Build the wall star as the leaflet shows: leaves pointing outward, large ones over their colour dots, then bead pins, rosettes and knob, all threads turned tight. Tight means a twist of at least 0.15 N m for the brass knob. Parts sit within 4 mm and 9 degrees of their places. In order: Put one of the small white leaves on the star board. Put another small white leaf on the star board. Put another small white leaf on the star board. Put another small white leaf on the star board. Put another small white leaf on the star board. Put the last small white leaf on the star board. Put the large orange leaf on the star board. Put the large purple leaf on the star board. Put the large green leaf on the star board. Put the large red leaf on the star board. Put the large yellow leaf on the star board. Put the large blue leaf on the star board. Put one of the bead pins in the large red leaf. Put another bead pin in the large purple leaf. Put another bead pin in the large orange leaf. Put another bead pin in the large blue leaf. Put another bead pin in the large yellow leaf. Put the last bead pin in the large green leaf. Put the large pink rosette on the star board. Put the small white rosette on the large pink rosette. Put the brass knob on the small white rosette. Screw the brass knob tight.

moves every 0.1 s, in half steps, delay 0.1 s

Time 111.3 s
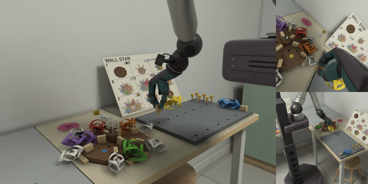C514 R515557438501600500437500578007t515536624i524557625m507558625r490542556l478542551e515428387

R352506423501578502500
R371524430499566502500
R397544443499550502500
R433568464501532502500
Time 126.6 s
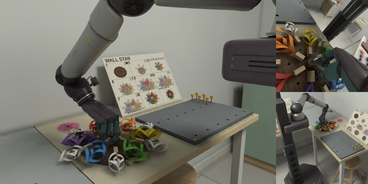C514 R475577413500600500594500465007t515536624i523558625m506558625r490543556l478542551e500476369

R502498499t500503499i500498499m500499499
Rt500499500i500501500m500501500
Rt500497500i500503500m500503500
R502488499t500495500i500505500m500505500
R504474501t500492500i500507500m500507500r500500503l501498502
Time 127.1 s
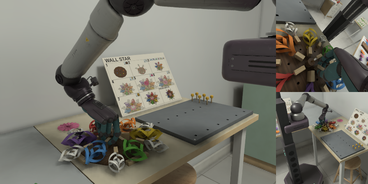C514 R475577413500600500594500465011t515534624i523559625m506560625r490543556l478542551e500476369

R505446503t500495500m500505500r500499504l500499503
R510422505500506500500r500498507l501498506
R525416522500522500500r500499504
R548428542500542500500r500501503l500500503
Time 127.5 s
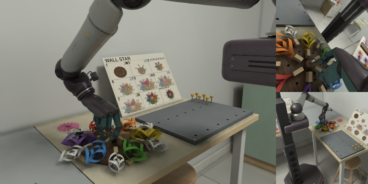C514 R475571413500600500594500465024t515527624i523566625m506566625r490541560l478540555e500472368

R576452571500570500500r500500502l500500502
R599474594500592500500r500500502l500500502
R616488609500608500500
R622496616500614500500r500499501
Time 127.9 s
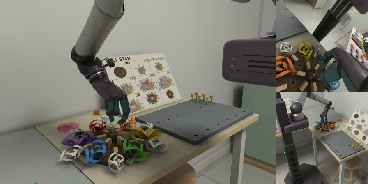C514 R484562422500600500579500439024t515527624i523566625m506566625r490541564l479539558e501463374

R627498617500616500500r500499501
R627498617500618500500
R627498617500618500500
R627498618500618500500e551500641
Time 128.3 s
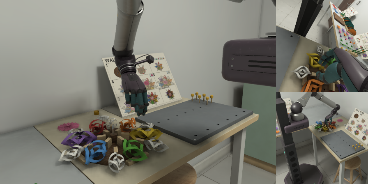C514 R502562440500600500530500404024t515527624i523566625m506566625r490540565l479539559e504460395

R627498618500618500500
R627498618500618500500
R627498618501618502500
R627498618501618502500
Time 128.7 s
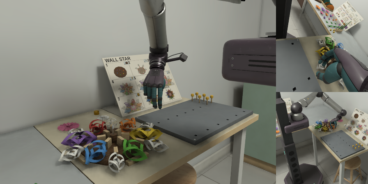C514 R524562460501600500460500408024t515527624i523566625m506566625r490540566l479539559e515459421

R627498618501618502500
R627500618500618500500
R627500617500618500500
R627498617502618499500e590502577
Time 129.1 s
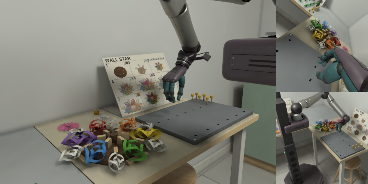C514 R541562476500600499418500443024t515527624i523566625m506566625r490540566l479539559e526459434

R627498617502618499500e587502566
R627498617502618499500e579502556
R627498617502618499500e575504548
R625500617502616499500
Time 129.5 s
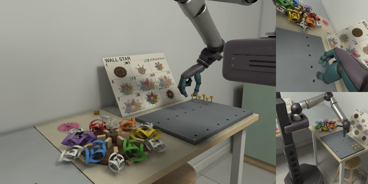C514 R560562494500600499400500503024t515527624i523566625m506566625r490540566l479539559e540459446

R617508611502610499500
R605516600502600499500
R579518576502578499500
R552516549504552499500
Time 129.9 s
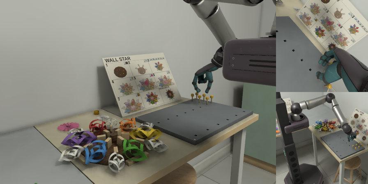C514 R580563514500600499423500564024t515527624i523566625m506566625r490540566l479539559e552460453

R526510525504528499500
hold
hold
hold
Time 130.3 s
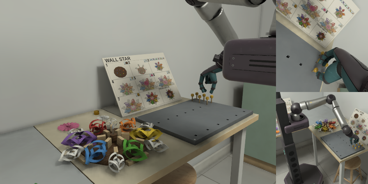C514 R585565518499600500435500576024t515527624i523566625m506566625r490540566l479539559e553461454

hold
R499502498
R501506498
R501518498
R501530498t500505500i500496500m500496500
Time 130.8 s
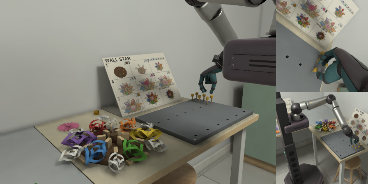C514 R585566519500600500435500576024t515527624i523566625m506566625r490540566l479539559e553462454

R501540498
R499544498t500505500i500496500
R499534498t500504500i500496500m500496500
R499522498t500504500i500496500
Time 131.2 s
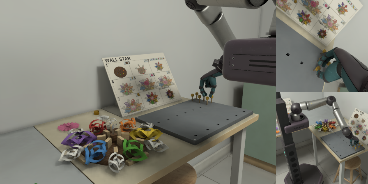C514 R586571519500600500435500576016t515532624i523563625m506563625r490540566l479539559e554465455

R501512498t500504500i500496500m500496500
Rt500499500i500495500m500499500
Rt501505498i500499499m500499499
Rt501511496i499497498m500497498r500500498l500500498
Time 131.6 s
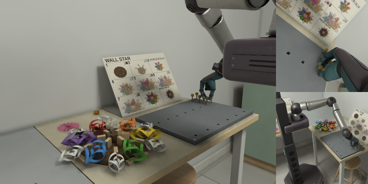C514 R585574519500600500435500576010t515534625i524559626m506560625r490540566l479539559e555467455

Rt502514495i499497498m500496498r500500497l501500497
R499496498t501509498
R499490498r500500497l501501498
R499476498r500500497l500500498
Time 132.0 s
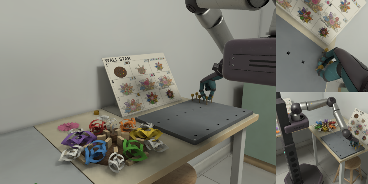C514 R585574519500600500435500576008t515536624i523559625m506560625r490540563l479539557e555467455

R499446498l500500498e484472490
R499416496t501509497r500500497l500500498
R486398488500502500500l500501498
R467398474500504500500m500495498r500501497l500501498
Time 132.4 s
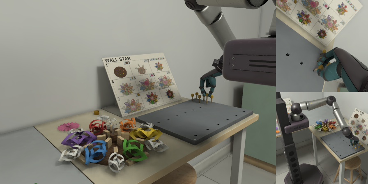C514 R585568519500600500435500576008t515536624i523559625m506560625r490540560l479540554e553464454

R437422450498508501500i499495499l500501498
R408450429498512501500t501510497l500501498
R386474411500516500500t501511496i499494498m500494498r499501499e401440415
R375488402500518500500t501512496e396448404
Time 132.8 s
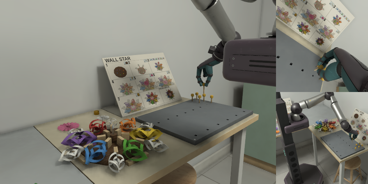C514 R578555513500600500438500578008t515536624i523559625m506560625r490541557l478541552e545451447

R369496397499518498500r500501499e397454393
R367498396498518499500r500502499e405456386
R367500396498518501500e414458380
R368500395500518500500e423462375
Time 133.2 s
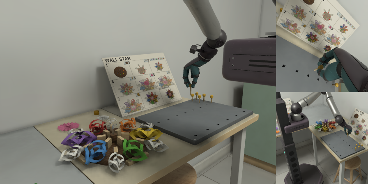C514 R555554497500600500447500585008t515537624i524559625m506560625r490543556l478542551e526442427

R368500395500518500500e431464368
R368500395500518500500e440466363
R368500395498518501500e451468364
R367498398498518501500e459472362
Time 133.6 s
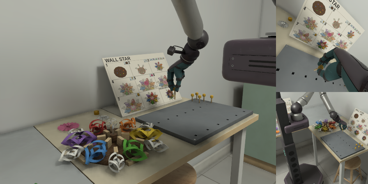C514 R537554483500600500454500589008t515537624i524559625m506560625r490543556l478542551e518438412

R369498397500518500500e469476363
R367498398500518500500e477480367
R369500397500518500500e487482374
R367500398500518500500e494486383
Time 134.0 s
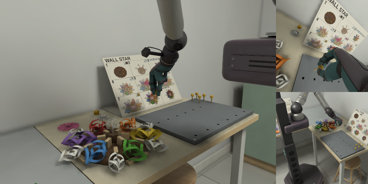C514 R516554467500600500463500593008t515537624i524559625m506560625r490543556l478542551e512434390

R369500397500518500500e499490392
R367498398500518500500
R372502399500518500500
R377508403498518501500
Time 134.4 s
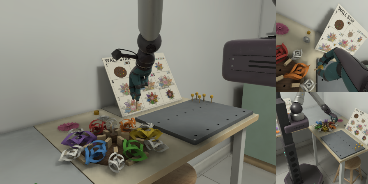C514 R495554452500600500472500596008t515537624i524559625m506560625r490543556l478542551e511432373

R399528420498514501500
R423550439500510500500
R456572463500506500500
R479582479
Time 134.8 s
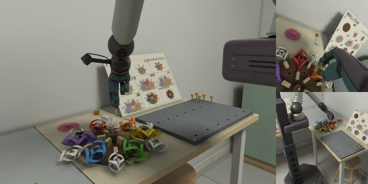C514 R478557439500600500480500598008t515537624i524559625m506560625r490543556l478542551e510436363

R493570492
R501550498
R502526499
hold
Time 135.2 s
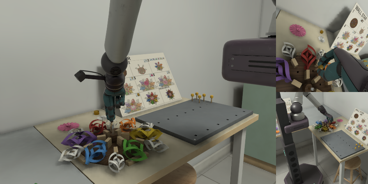C514 R475568436500600500482500598008t515537624i524559625m506560625r490543556l478542551e506447360

hold
hold
Rt500511496m500493497
hold
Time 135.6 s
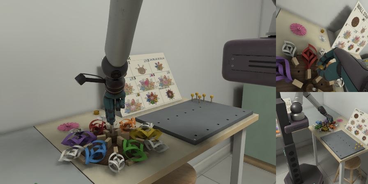C514 R475570436500600500482500598008t515537624i524559625m506560625r490543556l478542551e505449360

hold
hold
R504498501
R505498503
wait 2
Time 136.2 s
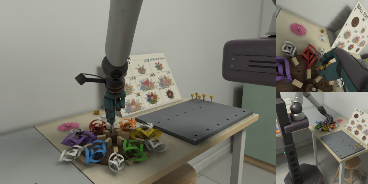C514 R475570436500600500482500598008t515536624i524559625m506560625r490543556l478542551e505449360

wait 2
R504498499
hold
R504500499
R504502499
R504508499
R504512499
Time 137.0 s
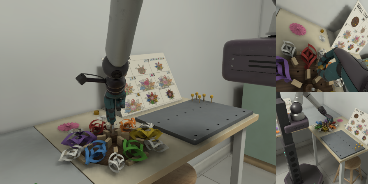C514 R476570437500600500482500598008t515536624i524559625m506560625r490543556l478542551e505449360

R502512499
R502510499
hold
Rt502511496
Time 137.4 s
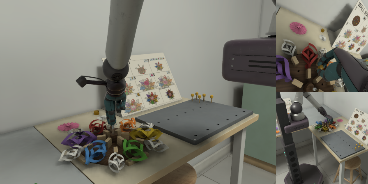C514 R475572437500600500481500598008t515536624i524559625m506560625r490543556l478542551e505450360

hold
hold
R504500499
R504502499
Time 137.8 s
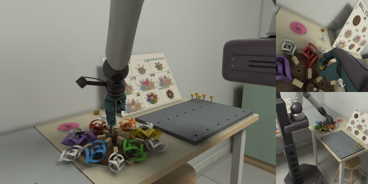C514 R475572437500600500482500598008t515536624i524559625m506559625r490543556l478542551e504451360

R504508499
R502512499
R502512499
Rt501508498i499496499m499495498
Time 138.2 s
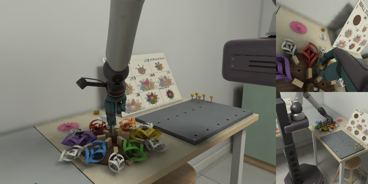C514 R476573436500600500482500598008t515536624i524559625m506559625r490543556l478542551e504452360

Rt500503499i500499499m500498499
Rt500499500i500501500m500501500
Rt500497500i500503500m501504500
R502498501t500495500i500505500m500505500
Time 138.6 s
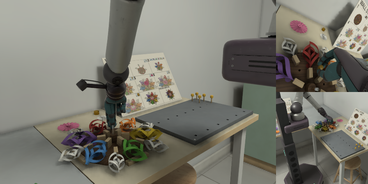C514 R476574436500600500482500598010t515535624i524559625m506560625r490543556l478542551e504453360

R502488501t500493500i500507500m500506500r500498504l500499504
R502472501t500495500i500504500m500503500r500499503l500499503
R508446506r500498507l501498506
R521426515500498500500r500499504l500499503
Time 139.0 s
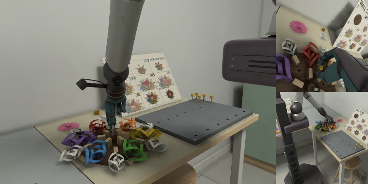C514 R475573437500600500482500598023t515528624i524566625m506566625r490542559l478541554e504452360

R547430538500494500500m500500501r500500504l500500503
R576448565500490500500r500500502l500500502
R604472590500486500500r500500502
R621488606500482500500i500501501e499488586
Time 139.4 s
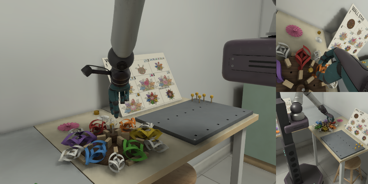C514 R481563441500600500479500598023t515528624i524566625m507566625r490541564l478540558e507442364

R632494613500480500500r500500502l501500501e496504599
R634498614500480500500r500499501e498514611
R636498614498480501500r500499501e503518622
R637500616500482500500
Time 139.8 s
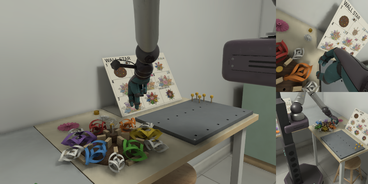C514 R499562458500600500470500595024t515528624i524567626m507566626r490541566l479539559e507441378

R639500617500482500500
R637498616500482500500e533526645
R637498617501480502500e542532648
R637498616501480502500e554534647
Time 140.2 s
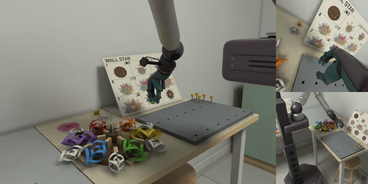C514 R520562476501600500460500592024t515528624i524567626m507566626r490540566l479540559e509445399

R637498617501480502500e564538644
R637498616500480500500e575538638
R637498617500480500500e586542635
R639500615500482500500e594542626
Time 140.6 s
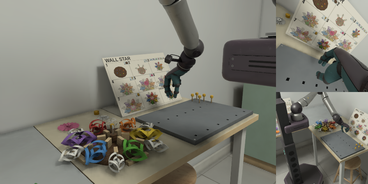C514 R540562494500600500451500587024t515528624i524567626m507566626r490540566l479540559e518450421

R639498617500482500500e605548621
R637500616500482500500e610552611
R631508609500482500500e613558600
R619516598500484500500e614564589
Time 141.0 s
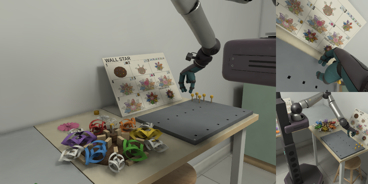C514 R561562512500600500442500581024t515528624i524567626m507566626r490540566l479540559e533457440

R591520575500486500500
R561516551
R533510526
hold
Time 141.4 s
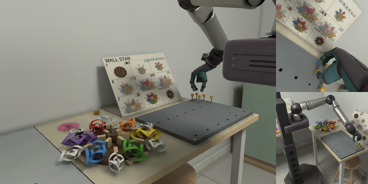C514 R577565526500600499436501576024t515528624i524567626m507566626r490540566l479540559e548465452

hold
hold
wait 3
R499498498
R497498497
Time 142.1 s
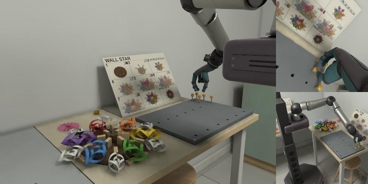C514 R578565527500600500435501576024t515528624i524567626m507566626r490540566l479540559e551467453

hold
hold
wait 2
R501502498
R501506498
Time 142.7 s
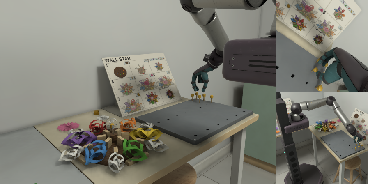C514 R578565527500600500435500576024t515528624i524567626m507566626r490540566l479540559e550466453

R501518498
R501530498t500503501i500494500m500494500
R499538498
R499540498t500504500i500493499m500494499
